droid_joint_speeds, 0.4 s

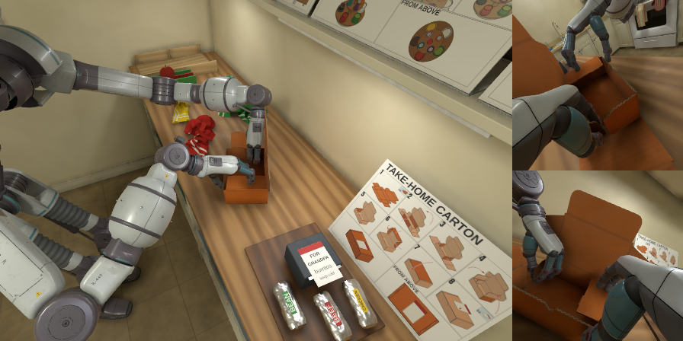R joints 66 34 -52 120 14 -77 64, 724 -26 947, 28 20 -94, 96 0 29, 86, tips 21 5 153, 30 110 155, 6 112 154. L joints 79 31 -45 72 89 -86 -62, 795 163 881, -6 -1 -100, 0 100 -1, 0, tips 22 -50 151, 30 -67 153, 6 -69 152. Torso joints 462. Base. Camera 748 -695 1659, 5 71 -70, 100 -6 2

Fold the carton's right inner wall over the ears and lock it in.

[0.25, -0.07, -0.02, -0.33, 0.77, -0.14, -0.47, 0.31, 0.003, 0.001, 0.000, 0.000, -0.001, 0.003, -0.001, -0.003, 0.001, 0.00, 0.00, 0.00, 0.00, 0.00, 0.00, 0.00, 1.00, 0.000, 0.000, 0.000, 0.000, 0.000, 0.000, 0.000, 0.000, 0.000, 0.000, 0.000, 0.000, 0.000]
